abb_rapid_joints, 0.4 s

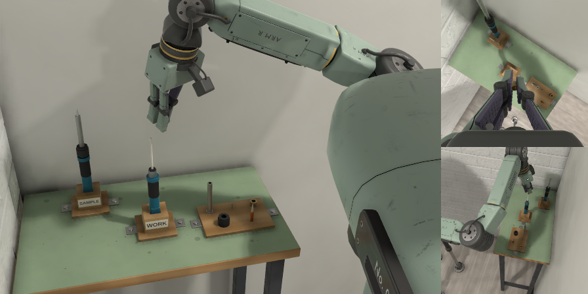R joints 6 107 -66 96 -84 98 -133, 612 386 259, 22 24 -94, 73 -69 0, 6. Torso joints 612. Base. Camera -206 294 692, 85 -2 -52, -1 -100 2
MoveAbsJ [6.4,107.3,-65.9,96.1,-83.7,98.2,-132.9], vmax, fine, tool0;
g_MoveTo 5.7;
Set_torso [611.9];
Set_base [0.0,0.0,0.0];

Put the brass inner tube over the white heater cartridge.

MoveAbsJ [3.3,107.9,-66.9,94.2,-84.2,97.4,-132.2], vmax, fine, tool0;
g_MoveTo 0.0;
